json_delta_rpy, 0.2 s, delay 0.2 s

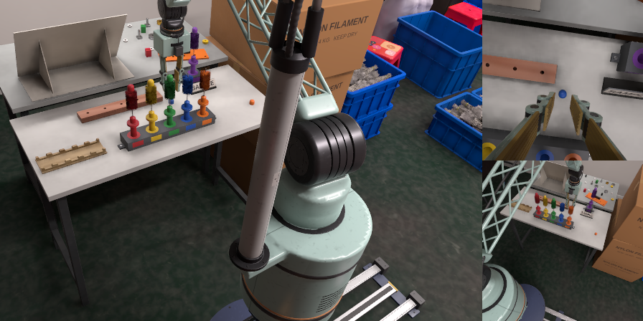R 931 -117 844, 0 0 -100, 0 -100 0, 36. Base. Camera -435 635 1858, 56 -49 -67, -57 -81 11

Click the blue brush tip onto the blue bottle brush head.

{"arm": {"position": {"x": 1.1, "y": 0.1, "z": -19.3}}}
